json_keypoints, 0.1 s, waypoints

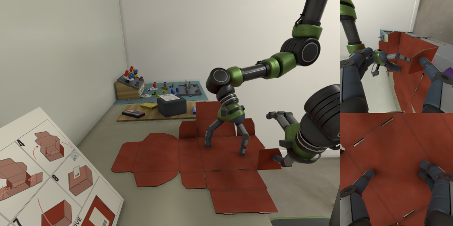R 468 0 21, 24 35 -91, 87 -49 4, 100, tips 0 -59 145, 12 58 147, -12 58 146. L 352 107 108, 4 -94 -35, -1 35 -94, 101, tips 0 60 145, 12 -58 147, -12 -58 147. Base. Camera 622 647 399, 4 -93 -35, -100 -2 -6
{"right": {"points": [439.5, -41.8, 130.0, 416.1, 29.2, 18.6, 520.8, -29.1, 24.0], "thumb": [0.0, -59.4, 145.3], "index": [11.5, 57.7, 146.7], "middle": [-11.5, 57.7, 146.5]}, "left": {"points": [348.0, 219.2, 149.9, 351.6, 128.0, 51.2, 353.2, 85.7, 164.9], "thumb": [0.0, 60.3, 145.3], "index": [11.5, -58.1, 146.7], "middle": [-11.5, -58.1, 146.7]}, "base": [0.0, 0.0, 0.000]}

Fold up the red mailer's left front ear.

{"right": {"points": [439.1, -41.4, 125.5, 415.7, 29.0, 13.9, 519.9, -29.3, 19.3], "thumb": [0.0, -58.6, 146.0], "index": [11.5, 58.0, 146.6], "middle": [-11.5, 58.3, 146.8]}, "left": {"points": [348.4, 190.1, 144.1, 352.0, 97.7, 46.9, 353.8, 57.0, 159.4], "thumb": [0.0, 59.3, 145.8], "index": [11.5, -58.5, 146.7], "middle": [-11.5, -57.5, 147.3]}, "base": [-0.1, 0.5, 0.000]}
